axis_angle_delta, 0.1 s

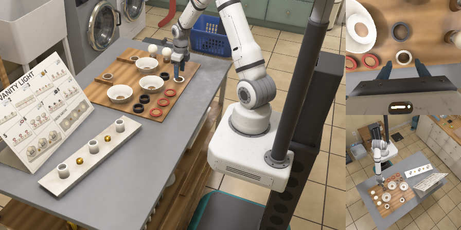R 472 -275 65, 0 1 -100, -1 -100 -1, 63. Base. Camera -62 1081 1015, 29 -71 -64, -92 -40 2

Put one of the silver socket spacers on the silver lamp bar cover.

position: 0.0 -0.1 -0.8; rotation: -0.35 -0.08 0.93 0.8
base: 0.0 0.0 0.0
